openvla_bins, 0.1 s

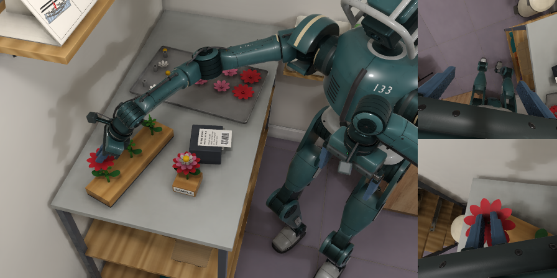R -332 54 1303, -56 58 59, -11 -76 64, 12. L 309 89 970, 0 65 76, -69 -55 47, 110. Base. Camera 1197, 0 -65 -76

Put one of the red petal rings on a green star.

128 129 129 128 128 128 0 128 128 128 128 128 128 255 128 128 128
